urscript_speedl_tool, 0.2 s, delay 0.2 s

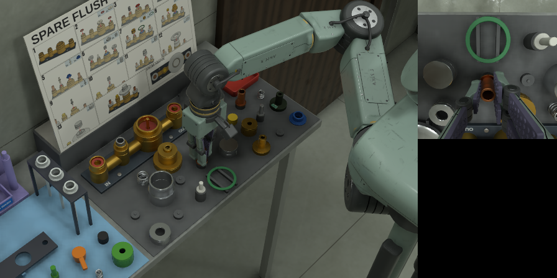R 30 1199 983, 0 100 0, -70 0 -72, 17. Camera 1246, 3 76 65, 100 -4 0

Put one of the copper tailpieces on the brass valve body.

speedl(in_tool([-0.083, 0.125, -0.119, 0.00, 0.00, 0.00]), a=5)
rq_move(224)
